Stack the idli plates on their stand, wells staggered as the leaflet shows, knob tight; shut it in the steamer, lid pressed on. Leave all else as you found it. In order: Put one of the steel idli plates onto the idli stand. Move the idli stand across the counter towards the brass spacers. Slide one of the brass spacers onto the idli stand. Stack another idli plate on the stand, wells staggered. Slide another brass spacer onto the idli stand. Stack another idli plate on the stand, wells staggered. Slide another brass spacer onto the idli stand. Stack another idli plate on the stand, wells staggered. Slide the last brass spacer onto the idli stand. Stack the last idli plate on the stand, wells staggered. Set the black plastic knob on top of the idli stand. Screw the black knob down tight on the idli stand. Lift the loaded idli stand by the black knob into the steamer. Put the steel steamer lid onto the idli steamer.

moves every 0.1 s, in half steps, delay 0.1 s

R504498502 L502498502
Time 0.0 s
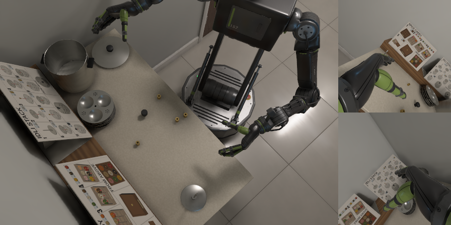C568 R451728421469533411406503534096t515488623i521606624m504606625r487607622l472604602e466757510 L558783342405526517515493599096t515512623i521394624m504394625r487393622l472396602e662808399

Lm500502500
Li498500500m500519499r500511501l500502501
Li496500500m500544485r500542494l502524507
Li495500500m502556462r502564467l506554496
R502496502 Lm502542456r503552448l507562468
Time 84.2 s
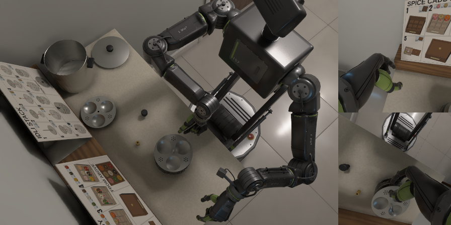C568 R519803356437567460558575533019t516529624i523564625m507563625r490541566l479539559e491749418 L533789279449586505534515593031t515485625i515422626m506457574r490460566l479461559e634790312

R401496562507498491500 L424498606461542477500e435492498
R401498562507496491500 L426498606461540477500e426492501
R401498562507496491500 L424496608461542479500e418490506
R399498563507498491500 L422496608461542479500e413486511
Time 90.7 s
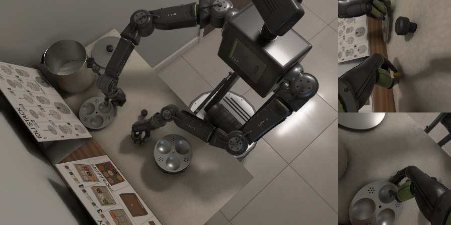C568 R438830395458585469569553550020t516529624i523564625m507564625r490540566l479539559e479760458 L471831352476572435594500466004t515468624i516441625m506456566r490459558l479460553e572786337

R504498502500498502500 L517438494500504500500
R506498503498498504500t500504500i500495500m500495500 L525412489500516502500
R508498503495500507500t500504500i500499500m500495500 L531396486500528502500m500499499r500498499l500499499e528446434
R509498505495500509500m500495500 L533388486500534500500e532432432
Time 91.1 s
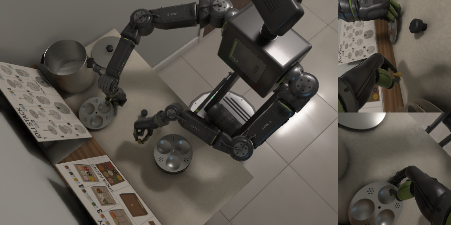C568 R439831395456584467567555550011t515533624i524559626m507559625r490540566l479539559e479760459 L475817350471572437591500458004t515468624i516441625m506456563r490459556l478459551e575781331

R509498505495500509500t500503500m499495500 L533388486500538500500e537432437
R507498505495500507500t500504500m499500500 L538400483500542500500e549434438
R506498503495500507500t500504500 L552418478500542500500
R506496501495500505500t500504500 L573446467502542502500
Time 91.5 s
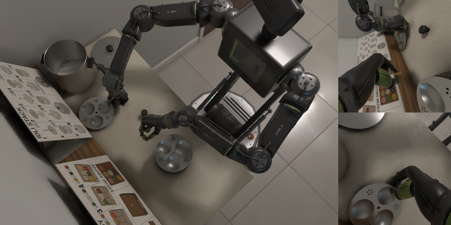C568 R439830396452580465564560548006t515537624i524560626m506556626r490540566l479539559e478760464 L481797348456572446577500436005t515468624i516441625m506455563r490457556l478458551e584767316

R506492499497500504500t500504500 L590476459502542500500
R504472500495500509500t500504500 L601498452500542500500
R504448502491500511500t500505499i499496499m500497499 L603504451500540500500
R504438502490500513500t502516494i498489497m500490496r500501498l500500498e500472530 L586504461502532500500
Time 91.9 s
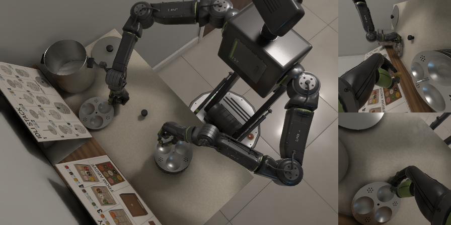C568 R440826396447575461560566545002t515542624i524560626m506557625r490540566l479539559e478759467 L502791339440572465550499413005t515468624i516441625m506455563r490457556l478458551e606760304

R502442502491500511500t503525487i497484494m499485493r500500497e498470520 L559502473502524500500
R500464502495500507500t503525486i497486494m499486493r500500497l501500497e499482510 L530502484
Rt502517492i498491496m500491496r500500497l501501497e500500502 L509502495500504500500
Rt501506497i499495498m501498499r500500497
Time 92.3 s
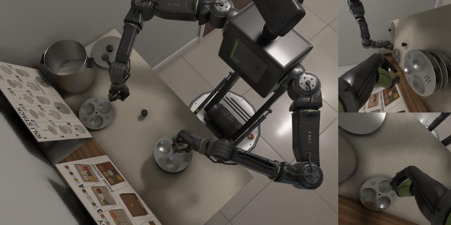C568 R440816396442569457556572541000t515550621i523555625m505550623r490540563l479539557e478754473 L512792334435572474536500407005t515468624i516441625m506455563r490457556l478458551e622759301

Rt500497500i501499500m501502501r500500497l500500498
Rt499495501i501500501m500503502r500500497l500500498
Rl500500498
R504496502m500502501r500501499l500501499
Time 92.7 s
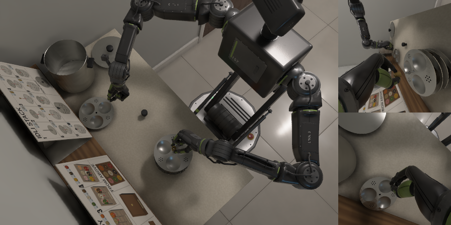C568 R440817396442569457556572541000t516546622i524556626m506552624r490540560l479540554e478754473 L512792334435572475536500407005t515468624i516441625m506455563r490457556l478458551e622759301

Ri500499499r500502500 L504498502
Rr500501501l500500501
Rt499504499i499497499m500498499
Rt500515493i498492497m499493496
Rt501518492i498490496m499491495r500501498l500501498
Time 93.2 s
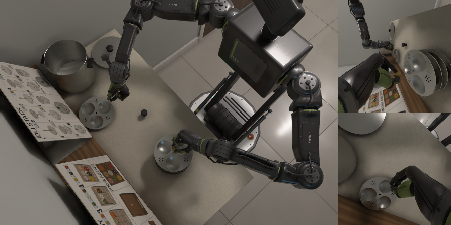C568 R440816396442569457556572541000t516545622i524555625m506553625r490541560l478541554e478754473 L512792335435572474536500407005t515468624i516441625m506455563r490457556l478458551e622759301

R507504505505500495500t501514493i498493496m500494496l500500499 L502504502
R513518510512500484500t500500499i499500499m501502499r500500502l500500501 L502514502
R518528514517500476500t499485502i501508501m501510502r500497504l500499503 L502518502
R520530514519500474500t498480503i501510501m500512502r500498507l501497504 L502514502
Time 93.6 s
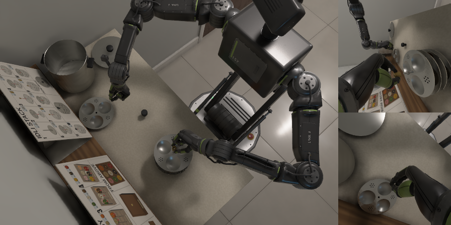C568 R441819397446574460559567544000t516548621i524555624m505552623r490542559l478541553e478755471 L512794335435572474536500407005t515468624i516441625m506455563r490457556l478458551e622760301

R515522510514502480500l501498503 L502510502
R509508505507500491500t500491502i500504501l501499503 L502506502
L502506502
Rt501500500i499500500 L502506502
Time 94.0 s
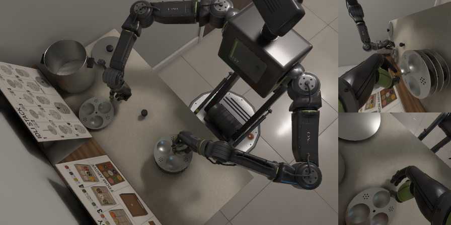C568 R444824400457585468568553551020t514529624i525564625m506564625r490540565l479538558e478756466 L512797335435572475536500407005t515468624i516441625m506455563r490457556l478458551e622761301

Rt501501500i499499500m501500500l500500501 L502506500
L502502500
hold
hold
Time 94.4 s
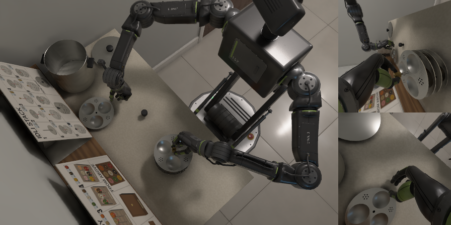C568 R444824400457585469568553551020t515529624i524564626m506564626r490540566l479539559e478756466 L512798335435572474536500407005t515468624i516441625m506455563r490457556l478458551e622762301

R491510493 L502528502
R482520486500502500500 L502554500
R484522486 L502540500
R491518491
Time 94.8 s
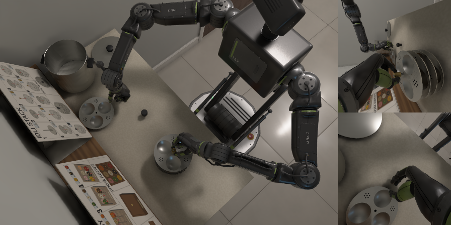C568 R442827398457585469568553550019t515530624i524564626m506564625r490540566l479538559e478758463 L512804335435572475536500407005t515468624i516440625m506455563r490457556l478458551e622765302

R493510495 L504498502
R493502495
R491498493
R489498489
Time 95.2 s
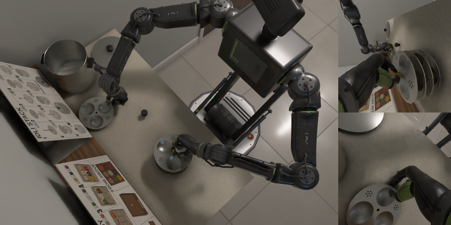C568 R440830396457585469569553550019t515530624i524564626m506564625r490540566l479538559e478759460 L512806335435572475536500407005t515468624i516440625m506455563r490457556l478458551e622766302

R489498491
R491496493
R491496493i500500499
R493496495
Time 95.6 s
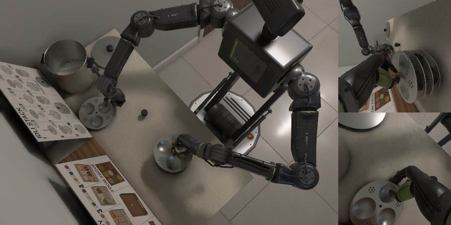C568 R437830394458585469569552550020t515530624i524564626m506564626r490540566l479538559e479760456 L512806335435572475536500407005t515467624i516440625m507455563r490457556l478458551e622766302

hold
Ri500499500
hold
hold
Rt500505500i500501500m500494500 Lt501494499i501505499
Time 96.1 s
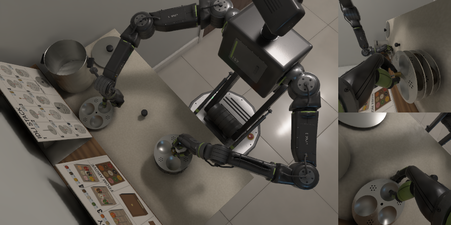C568 R436830393458585469569553550020t515530624i524564625m506564626r490540566l479538559e479760455 L512806335435572475536500407005t515467624i516440625m507455563r490457556l478458551e622766302

R504498500498500502500 L502496502t500501500i500501500
R506498501497498504500t500505500m500499500 L504494502t500502500i500498500
R507498505495498507500t500505500 L508492503t500504500i500496500
R507500507495500507500t500504500 L523480509t500510500i499489500m500500502r500501502l500501501
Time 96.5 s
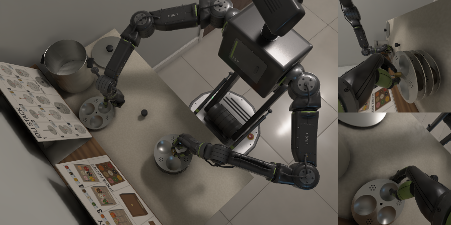C568 R436830393456583467567555550014t515535624i524565625m507561626r490540566l479538559e479760456 L512806335435572475536500407007t515469624i516438626m506455563r490457556l478458551e623766302

R509500505495500507500t500504500 L540464515500504500500t500515500i499483500m500500504r500503503l501503503
R507498505495500507500t500504500 L551446506500520500500i499487500m500501504r500502506l500501504e538490497
R506498503495500507500t500504500 L558432495500540500500m500502508r500501504l501502504e536504502
R506498503497500504500t500504500 L567432490502552500500m500501507r500500503l501501506e534504502
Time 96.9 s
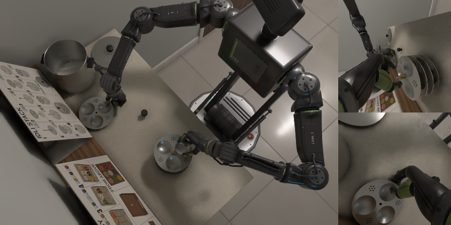C568 R437830394451580464564561547010t515539625i524565625m507563626r490540566l479538559e478760461 L521797336433572481526499404029t515483624i515423626m506456567r490460560l478460554e629763301

R504498502497500504500t500506498i499495499m500494498l500501500 L583444486502560500500m500500506r500500502
R502486502497500506500t502516493i499490497m499489496r500501498l500501498 L599462486500562500500r500500502
R502462502493500509500t503525487i498485495m499485493r500500497l501500497 L611480487500560502500r500500502
R504442502491500511500t503524486i498487495m499486493l501500497 L619492486502560500500r500500502
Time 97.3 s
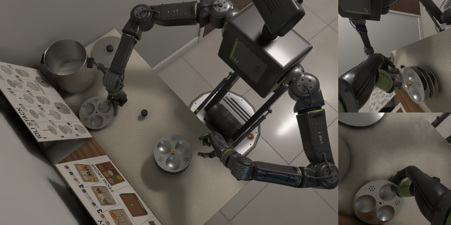C568 R437828394448576462561565546000t516546623i523560624m506558625r490540565l479539558e478759464 L540787335431572511483499401030t515485624i514422626m506456574r490459563l479461559e638763302

R504436502492500513500t503523487i498489496r500500497l501501497 L621498487502560500500r500500502
R502448502491500511500t502522488r500500497l500500498 L609498489500554500500r500500502
R502474502l500500498 L583500490500542498500e521488504
Rr500500497l500500498 L554500494500528498500
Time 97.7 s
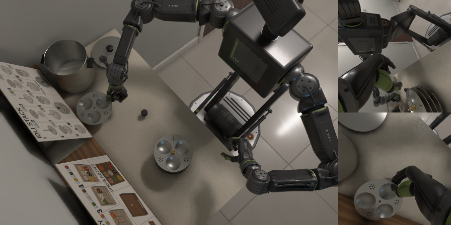C568 R438816395442569457556572541000t516547622i523559624m507558624r490540561l479540555e478755471 L565786332441571538445499416030t515485624i514422626m506456574r490460566l479461559e649761304

L524500497500514498500
hold
Rr499501498l500501498
hold
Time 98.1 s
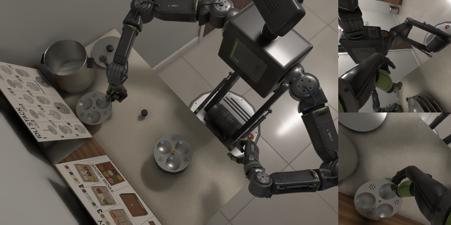C568 R438816394442569457556572541000t516547622i523559624m507558624r491540559l479540553e478754471 L570787332446572543438500422030t515485624i514422626m506456574r490460566l479461559e651760304

hold
Rr500501499l500501499
R498498502 L500498502
hold
Rr500501499 L500498502
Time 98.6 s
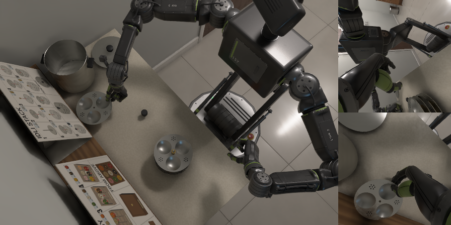C568 R438816394442569457556572541000t516547622i523559624m507558624r490541557l478541551e478754471 L570787332446572543438500422030t515485624i514422626m506456574r490460566l479461559e650760304

hold
hold
R523486491500492502500t501520490i499490497r500501499
R548472480500482502500t501519490i499491497m499488494
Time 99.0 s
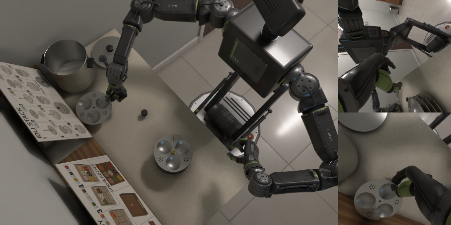C568 R437816394442569457556572541000t516547622i523559624m507558624r490542556l478542551e478755471 L570787332446572543438500422030t515485624i514422626m506456574r490460566l479461559e650760304

R567460472498474502500t500517492m499489495
R576452465498470502500t500517492i499493497e497474492
R582450460500468502500t500516492m499490495e498476482
R582450458500466502500i499494498e497482476
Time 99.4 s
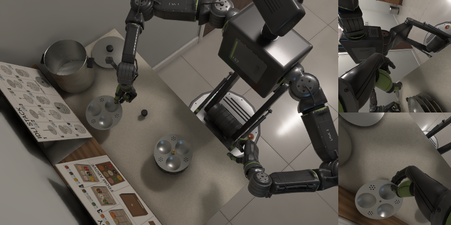C568 R451809388449568447546573550000t516546622i523558624m506558624r490543556l478542551e478751471 L570787332446572543438500422030t515485624i514422626m506456574r490460566l479461559e650761304

R579450456498466502500t500516492e497482474
R580454458500466500500t500516493e498484470
R577448454500466502500e499478460
R577454454500468502500e500478454
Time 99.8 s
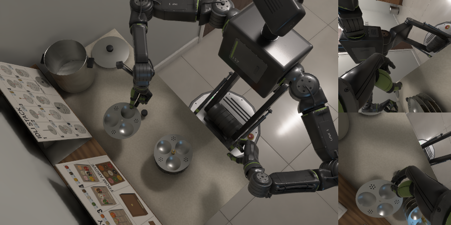C568 R469798378463568436531574560000t516546622i523559624m506558624r490543556l478542551e478747466 L570787332446572543438500422030t515485624i514422626m506456574r490460566l479461559e650760304

R579466452498466500500e502486451
R578478448498466500500e504492447
R580494446500464500500e507496439
R580502446500464500500
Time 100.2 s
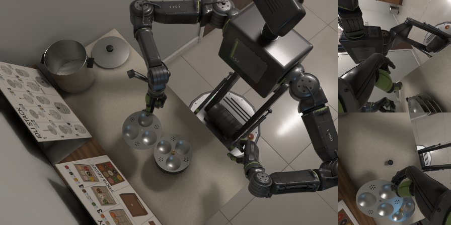C568 R485791368478567429516574565000t516546623i523559624m506558624r490543556l478542551e478743455 L570787332446572543438500422030t515485624i514422626m506456574r490460566l479461559e650760304

R580508444498464500500 L500498504
R578508444498466500500
R563506454500472500500
R545504468500480500500
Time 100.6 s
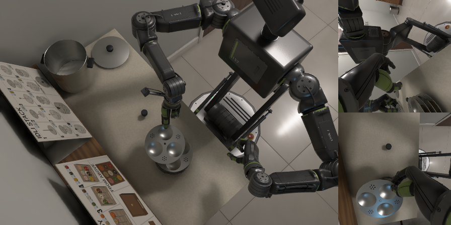C568 R506793354500567426495574567000t516546623i523559624m506558624r490543556l478542551e481744440 L570787332446572543438500422030t515485624i514422626m506456574r490460566l479461559e650761304

R522500485498488500500
hold
hold
R500498504
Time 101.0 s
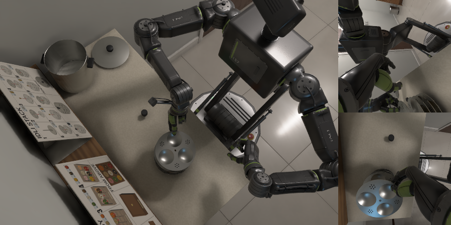C568 R512793349507567426488574566000t516546623i523559624m506558624r490543556l478542551e483744435 L570787332446572543438500422030t515485624i514422626m506456574r490460566l479461559e650761304

R500498502500500498500
Rt499515493m500491496
R498504504
R493514509
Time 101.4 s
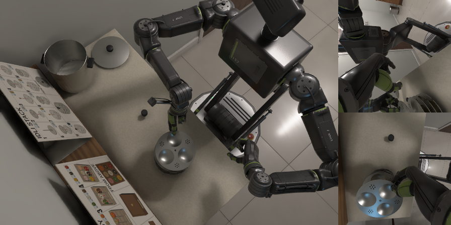C568 R512793349508567426489574566000t516546623i523559624m506558624r490543556l478542551e483745435 L570787332446572543438500422030t515485624i514422626m506456574r490460566l479461559e650761304

R491516511
R495512507
R498506504
R500504502
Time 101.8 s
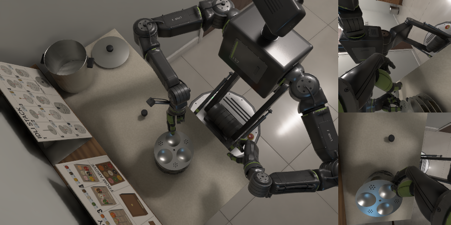C568 R511796350508567426489574566000t516546623i523558624m507558625r490543556l478542551e482746436 L570787332446572543438500422030t515485624i514422626m506456574r490460566l479461559e650761304

R500506502
R500506502
R498508504
R500510504
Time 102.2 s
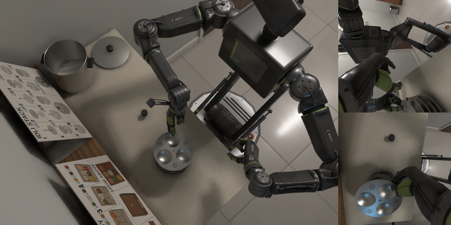C568 R511798350508567426489574566000t516546623i523558624m507558625r490543556l478542551e482747436 L570787332446572543438500422030t515485624i514422626m506456574r490460566l479461559e650761304

R500508504
hold
hold
hold
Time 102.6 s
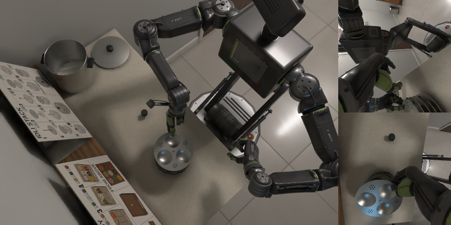C568 R511800350508567426489574566000t516546623i523558624m507558625r490543556l478542551e482748436 L570787332446572543438500422030t515485624i514422626m506456574r490460566l479461559e650761304

hold
hold
hold
R498498504
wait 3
R500504502499502494500
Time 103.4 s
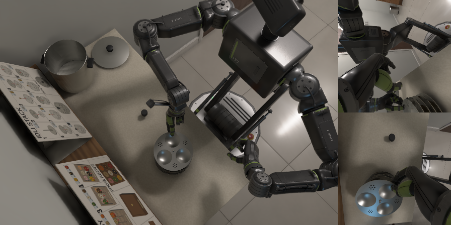C568 R511800350508567426489574566000t516546623i523558624m507558625r490543556l478542551e482748436 L570787332446572543438500422030t515485624i514422626m506456574r490460566l479461559e650761304

R500510504499504490500
hold
R500500504
hold
